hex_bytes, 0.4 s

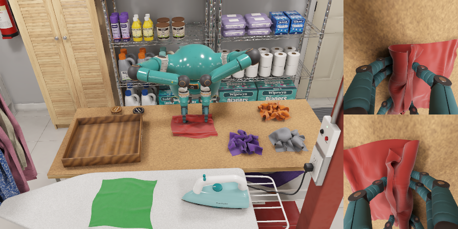R 18 1076 1468, -1 99 -13, 4 13 99, 43, tips 0 -35 146, 12 28 147, -12 21 148. L 146 1076 1462, 0 99 -14, -4 -14 -99, 37, tips 0 32 146, 12 -22 147, -12 -21 148. Base. Camera 1102, -3 58 81, 100 5 0

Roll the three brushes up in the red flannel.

800800800800800800C3F8008317F78007C97F58007DC7F0800800800800800800E7E8007747D780086F7E380086E7DA800800800
